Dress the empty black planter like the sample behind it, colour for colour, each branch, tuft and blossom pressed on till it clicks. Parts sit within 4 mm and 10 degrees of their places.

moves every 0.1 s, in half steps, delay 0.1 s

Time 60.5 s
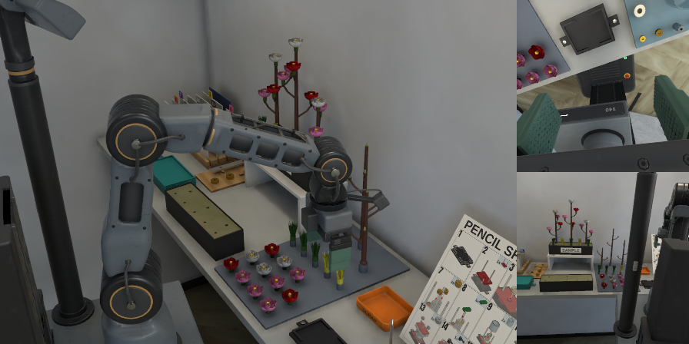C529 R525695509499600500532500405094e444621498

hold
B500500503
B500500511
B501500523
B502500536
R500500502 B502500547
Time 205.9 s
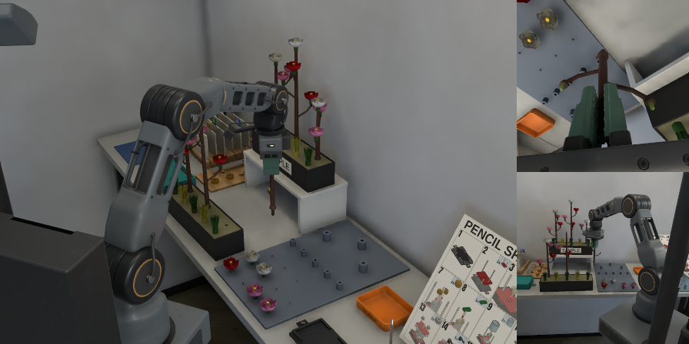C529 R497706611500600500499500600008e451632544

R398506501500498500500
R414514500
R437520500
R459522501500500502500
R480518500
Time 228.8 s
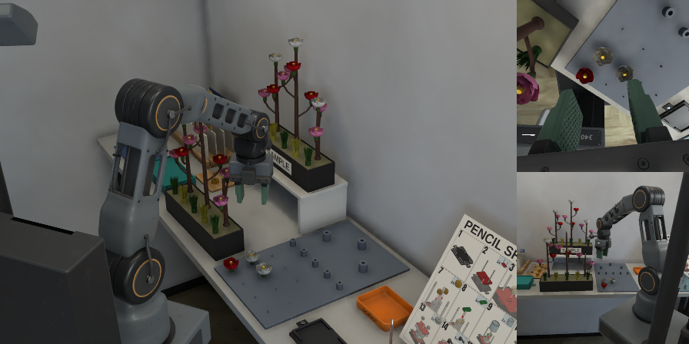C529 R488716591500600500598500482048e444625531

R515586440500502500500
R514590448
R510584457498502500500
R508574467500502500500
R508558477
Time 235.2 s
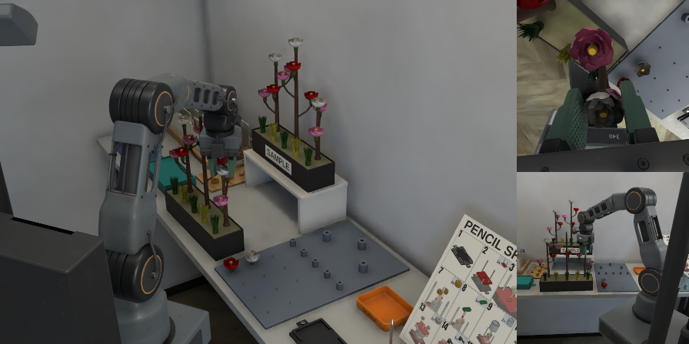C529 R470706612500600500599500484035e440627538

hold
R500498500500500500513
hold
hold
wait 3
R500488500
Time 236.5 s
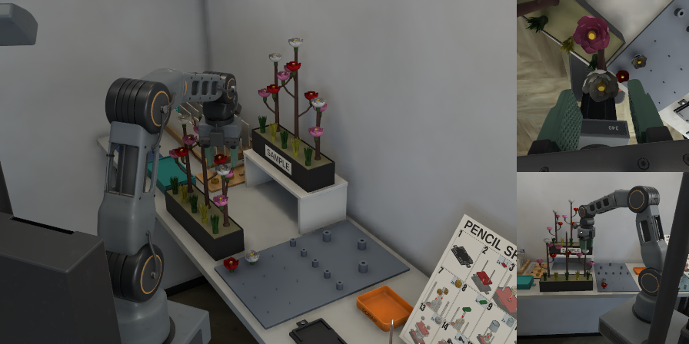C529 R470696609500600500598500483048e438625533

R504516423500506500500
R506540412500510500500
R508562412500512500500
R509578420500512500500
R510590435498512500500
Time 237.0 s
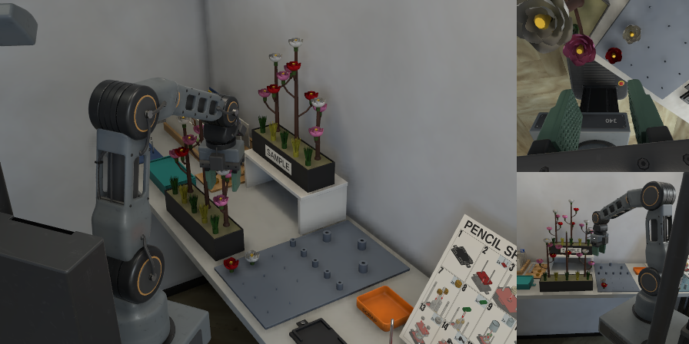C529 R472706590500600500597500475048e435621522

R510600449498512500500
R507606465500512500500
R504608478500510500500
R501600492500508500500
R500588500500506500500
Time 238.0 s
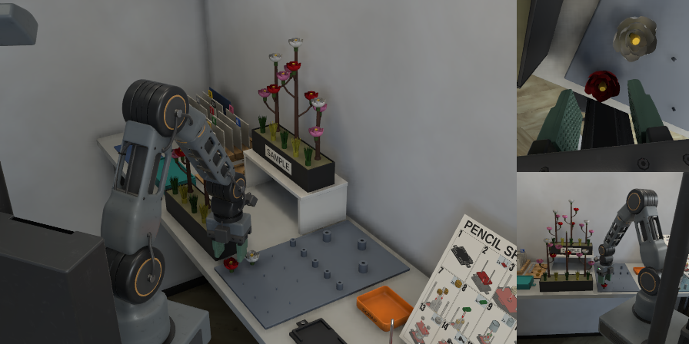C529 R473746581500600500593500464048e446628538

hold
hold
R498512500
R498524500
R500534500
R500536500
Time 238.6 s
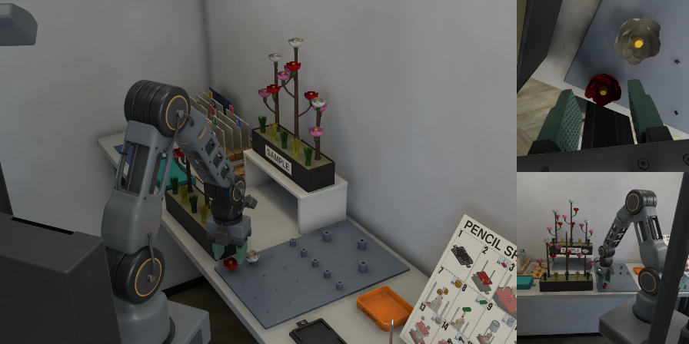C529 R473749581500600500593500464048e448630541

R500530500
R500520500
R500510500
hold
hold
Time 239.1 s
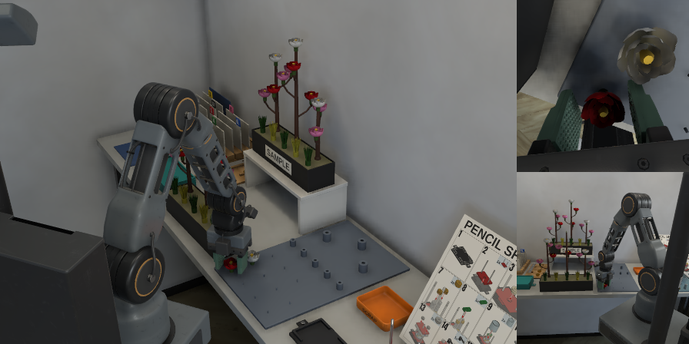C529 R473755581500600500593500464048e450632544

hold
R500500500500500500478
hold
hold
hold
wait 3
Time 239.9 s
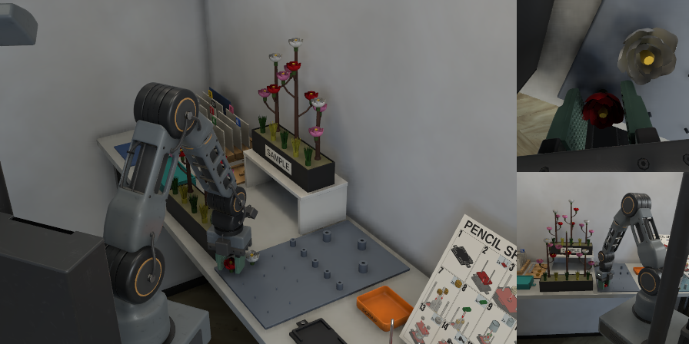C529 R473755581500600500593500464034e450632544

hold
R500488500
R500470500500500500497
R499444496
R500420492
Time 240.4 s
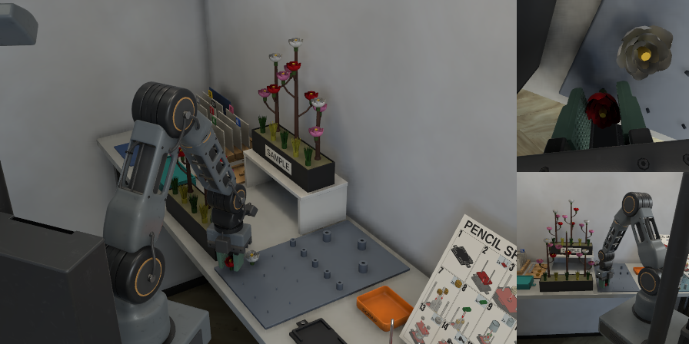C529 R473751581500600500593500464029e447629540

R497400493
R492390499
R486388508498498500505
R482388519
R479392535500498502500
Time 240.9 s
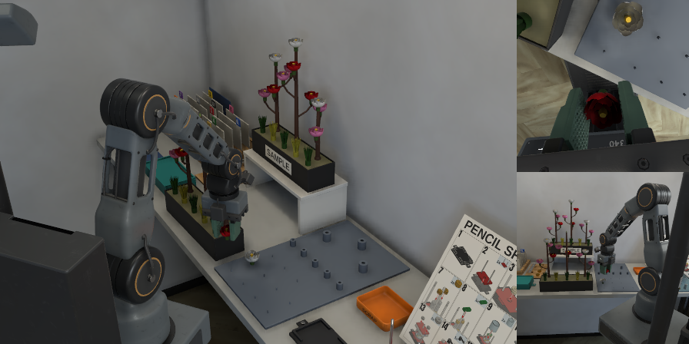C529 R471724581500600500594500465030e436622522

R475398546500498502500
R473404558500498500500
R469408565500498500500
R470414574
R469422580
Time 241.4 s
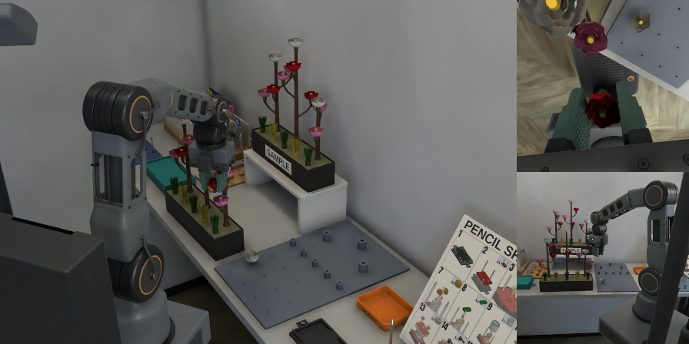C529 R464699594500600499594500466029e433621521

R470428584500498500500
R469434588
R472444584
R477460577
R484478562
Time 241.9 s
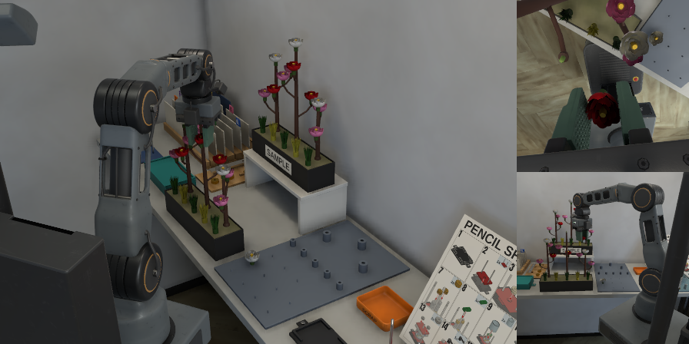C529 R457681615500600499594500467029e435625535

R490498545
R495506528
hold
hold
hold
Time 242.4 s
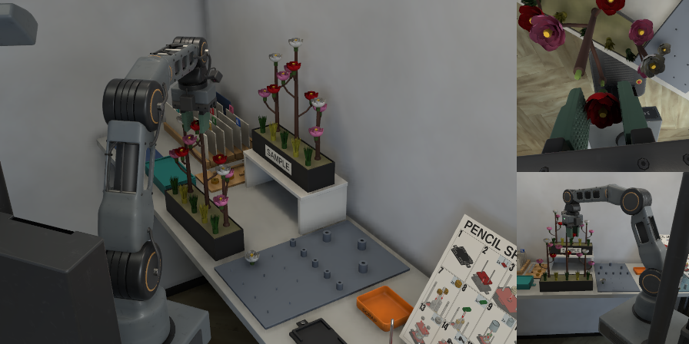C529 R455680624500600499594500467032e435627541

hold
R500512500500500500490
R500520500500500500490
R500522502
R500516502
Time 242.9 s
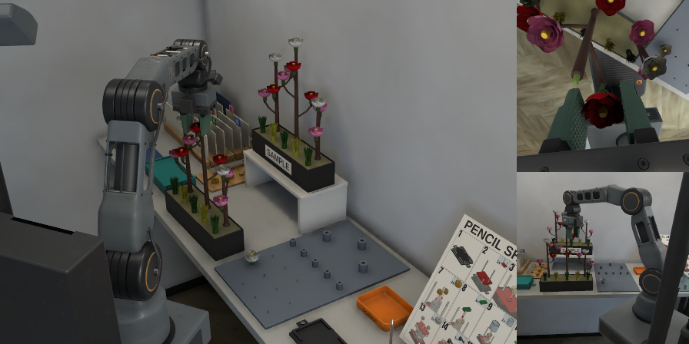C529 R455683624500600499594500467035e435627541

R500516500
R502520500
R502526500
R502530500
R502528500
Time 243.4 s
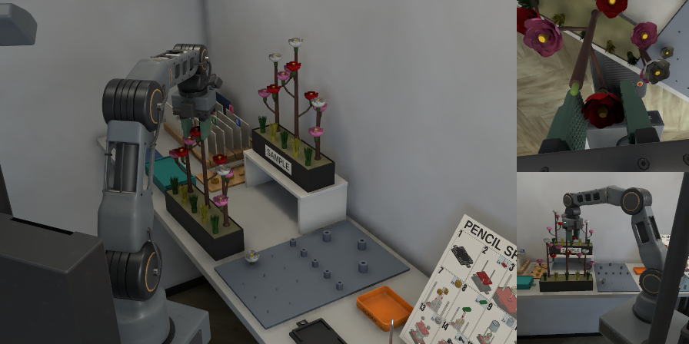C529 R455685623500600500594500467036e435627541

hold
R502508500
R502498500
hold
R500496500
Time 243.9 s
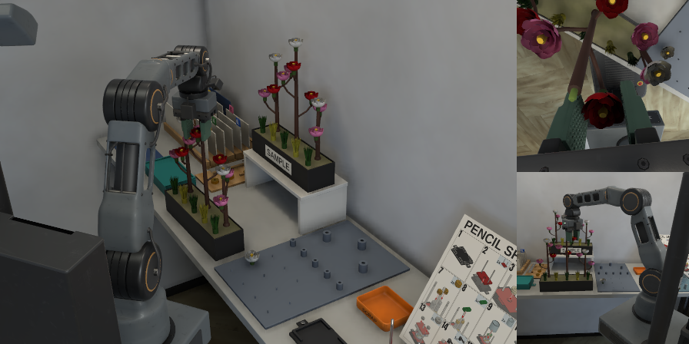C529 R455686624500600499594500467036e435628541

hold
hold
R500496498500500500512
hold
hold
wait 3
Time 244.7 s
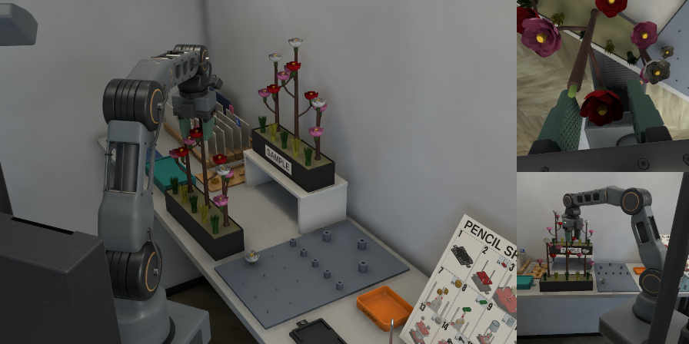C529 R455685623500600499594500467048e435627541

R500498500
R500482500
R502462500
R509452498
R518456491
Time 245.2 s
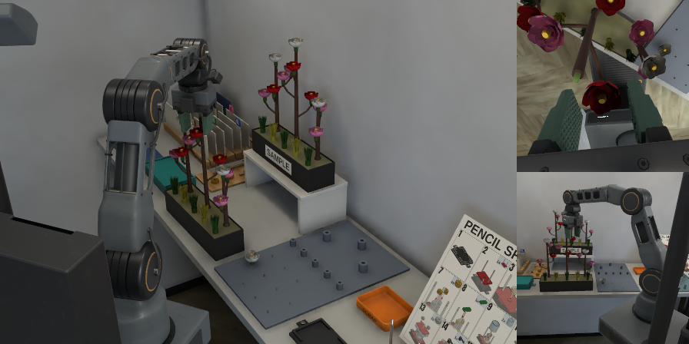C529 R455679623500600499594500467048e436627541

R535468476
R552484463
R566508449
R572530442
R570550442
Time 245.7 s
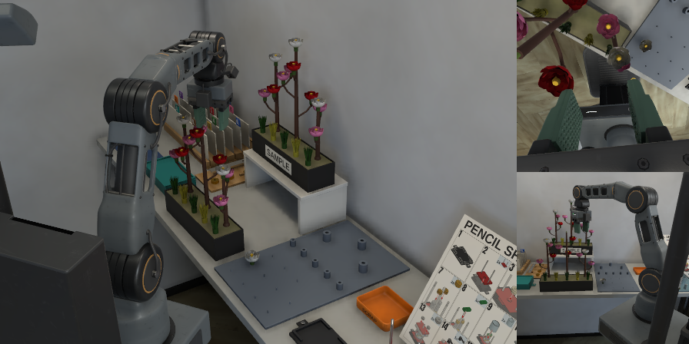C529 R467676615500600500594500467048e437626536

R564564443500502500500
R557576448
R550582450
R541588455
R534594460500502500500
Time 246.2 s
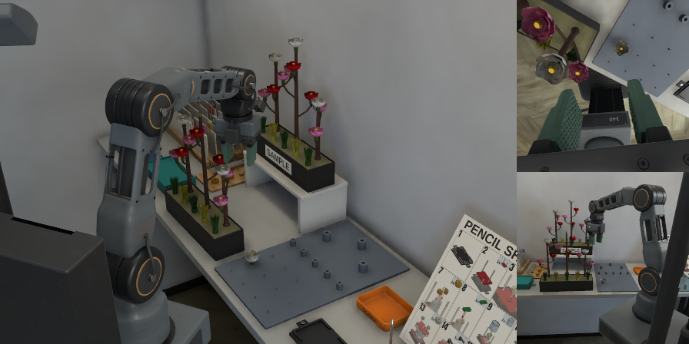C529 R482694601499600500594501466048e440624530

R527598462
R523600466500502498500
R516600468498502498500
R509602471
R502602476500502500500
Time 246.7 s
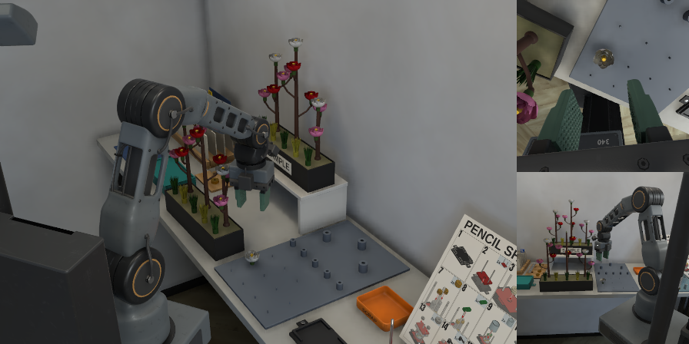C529 R488723591500600499593500465048e446627534

R498598479
R492586486
R489570492
R490550498
R490534500
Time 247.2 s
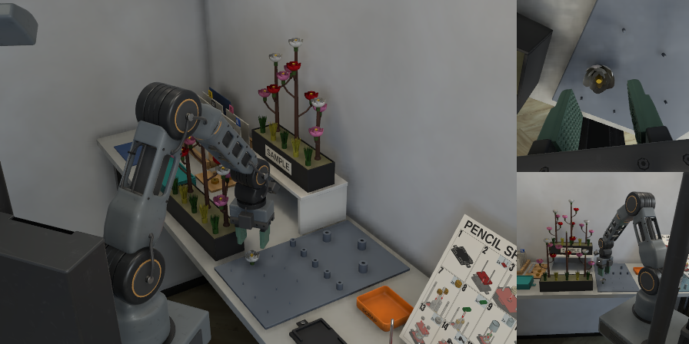C529 R487744588500600499593500464048e452631541

R494518501
hold
hold
hold
R500512502
R500524502
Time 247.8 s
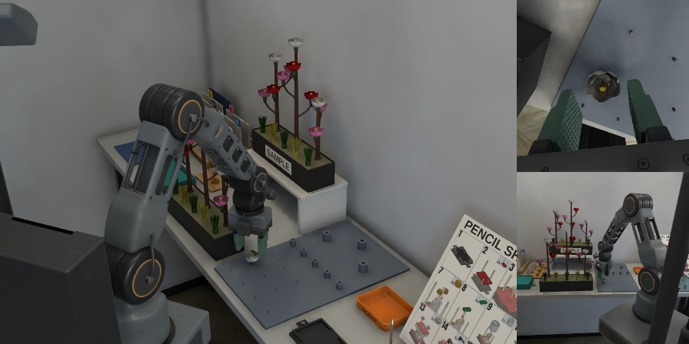C529 R486747588500600500593500464048e453633543

R500534502
R502534500
R500530500
R500520500
R500510500
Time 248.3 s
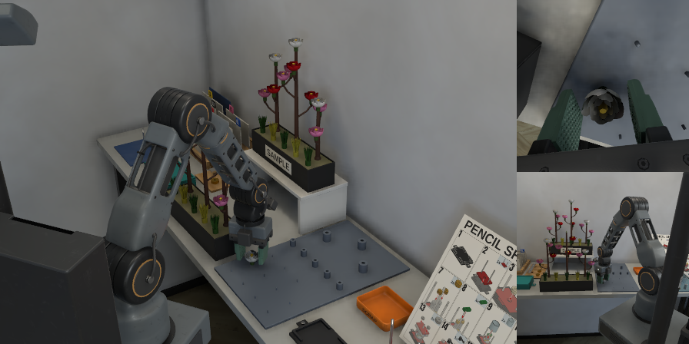C529 R486755588500600499593500464048e456636547

hold
hold
hold
R500500500500500500478
hold
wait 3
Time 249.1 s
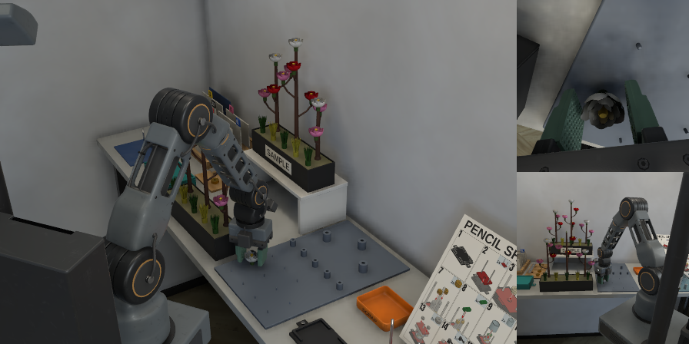C529 R486755588500600500593500464037e456636547

hold
hold
hold
R500490500
R500472500
R506448503
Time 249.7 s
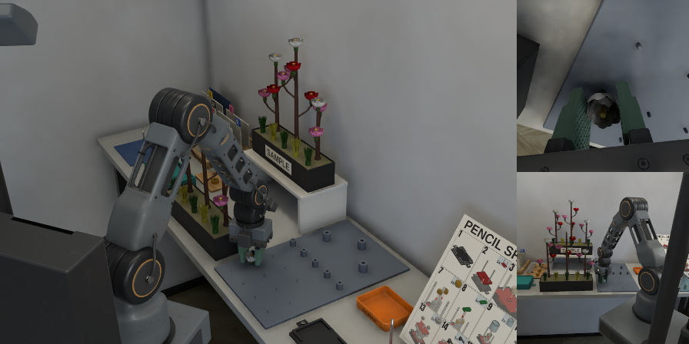C529 R486754588500600499593500464029e455635546

R512426510
R519410520
R520402526
R514400533
R509398538500498500500
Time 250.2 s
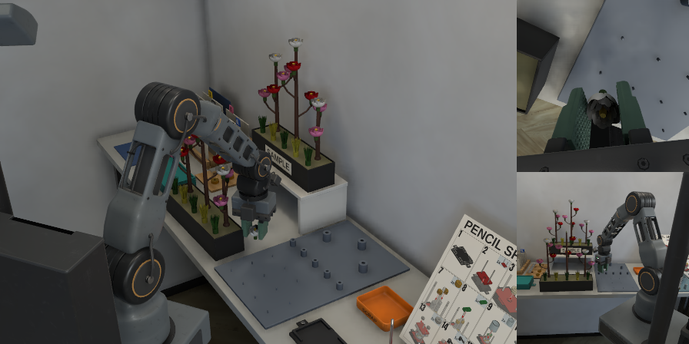C529 R489735591500600500593500464029e451630539

R502400543
R497402548
R488404551500498500500
R482406552
R474410554
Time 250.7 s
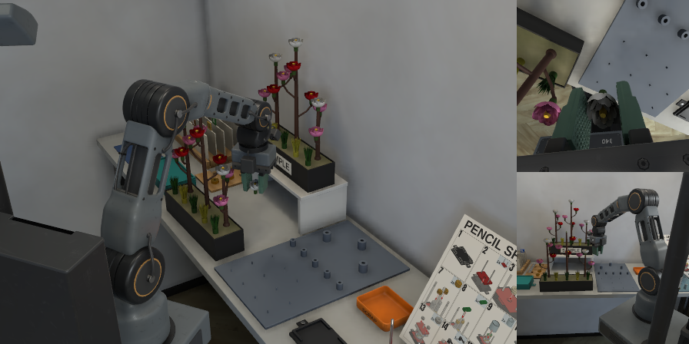C529 R489707604500600500594500465029e445627537

R469412555
R463416556500498502500
R457418557
R449422556500498500500
R443426554
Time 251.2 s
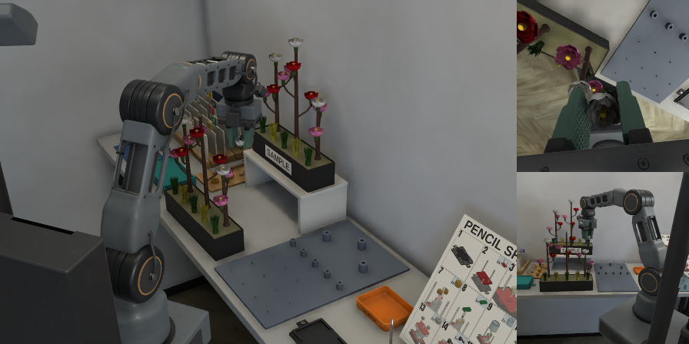C529 R479684619499600499594500466029e443630543

R437432553
R433440553
R432452546
R438468537
R450486525
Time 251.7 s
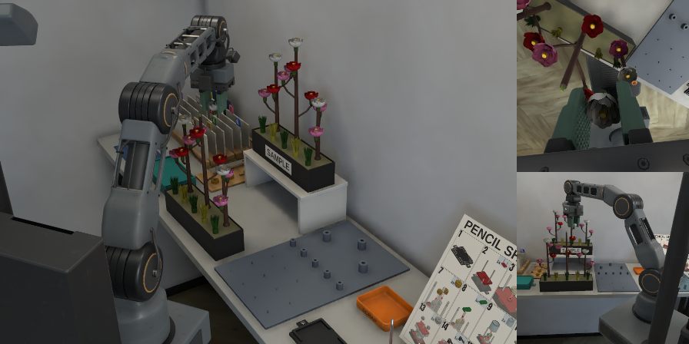C529 R464669631500600499594500467029e440633551

R466504516
R482510509
R493508505
hold
hold
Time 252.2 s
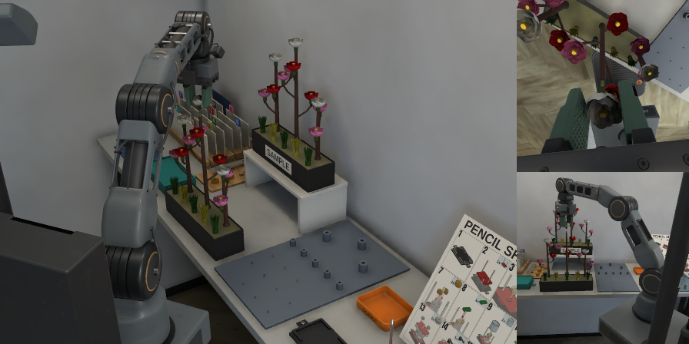C529 R456668635500600499594500467033e438635554

hold
R500510498
R500520498500498500500
R500520500
R502516500
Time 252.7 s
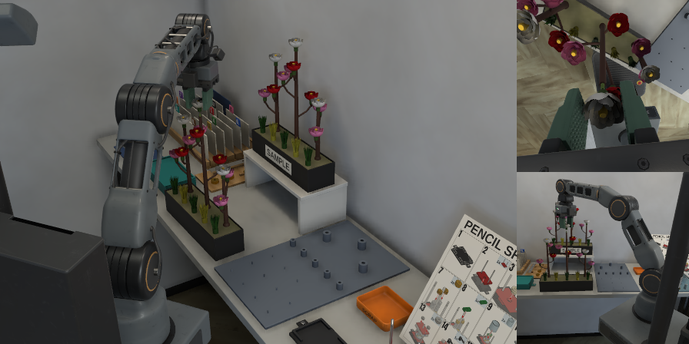C529 R456671634500600499595500468035e438635553

R500514500
R500518500
R502524500
R502528500
R502528500
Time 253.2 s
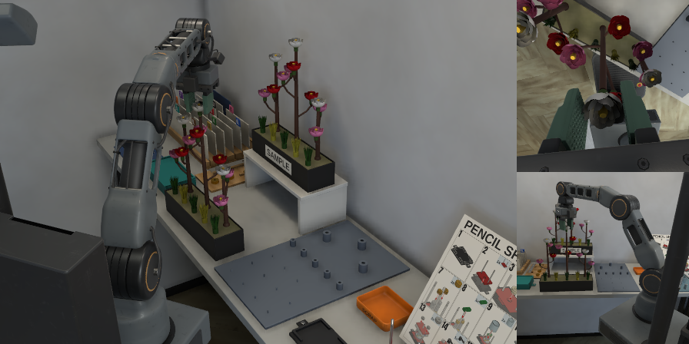C529 R456673635500600501595500468036e438634552

R500518500
R500508500
R500498500
R500496500
hold
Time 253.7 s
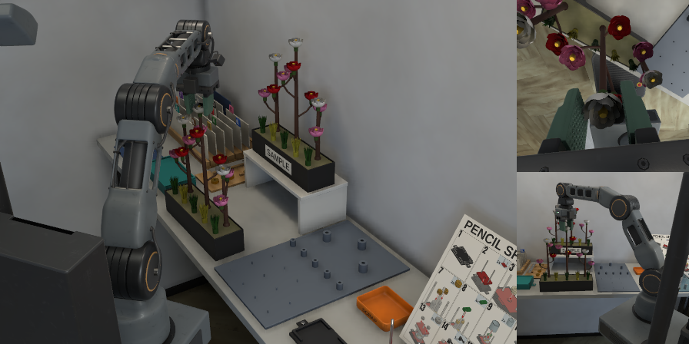C529 R456674635500600499595500468036e438634553

hold
R500500500
hold
hold
hold
R500500500500500500512
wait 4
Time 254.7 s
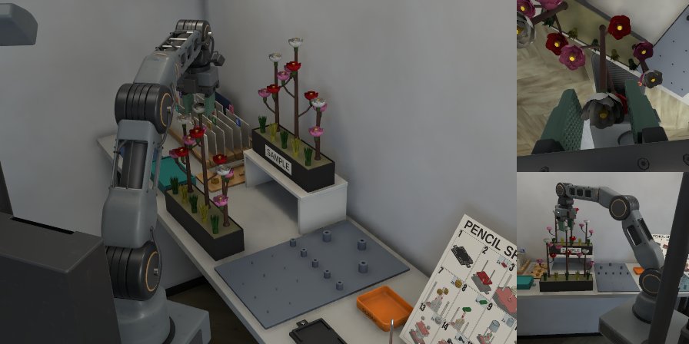C529 R456674635500600499595500468048e438634553

hold
R500498498
R500480498
R500456500
R493442495
R478442486
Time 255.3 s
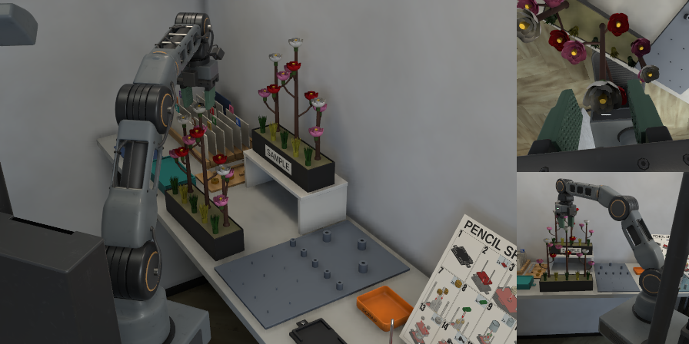C529 R456666634500600499595500468048e438635554

R453444471
R430448459
R424462451
R431476455
R447486468
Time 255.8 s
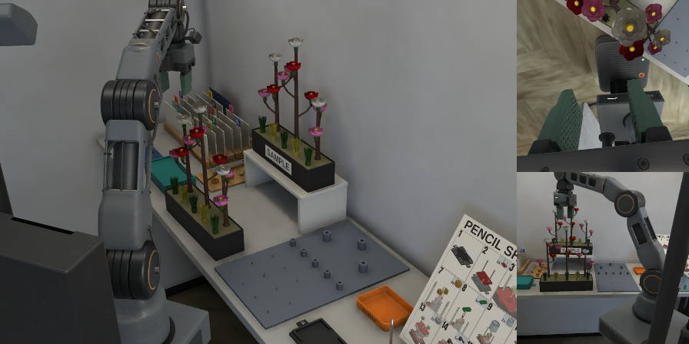C529 R440655624500600500595500468048e431628543

R463486481
R479490492
hold
R500500500
hold
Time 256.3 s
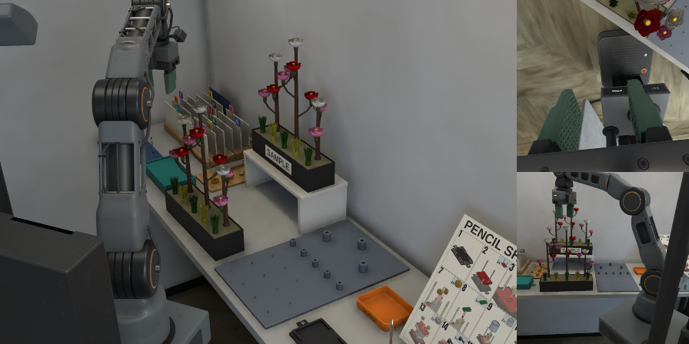C529 R435653622500600499595500468048e430627541

hold
hold
hold
hold
hold
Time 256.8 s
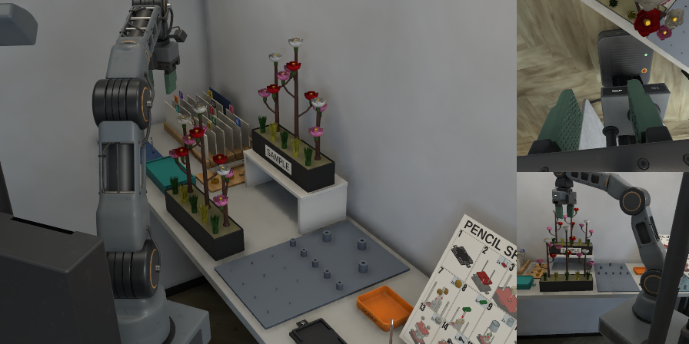C529 R435653622500600499595500468048e430627541

hold
hold
hold
hold
hold
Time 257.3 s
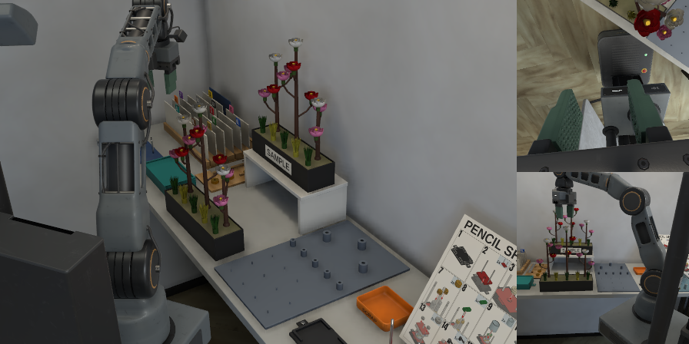C529 R435653622500600499595500468048e430627541

done
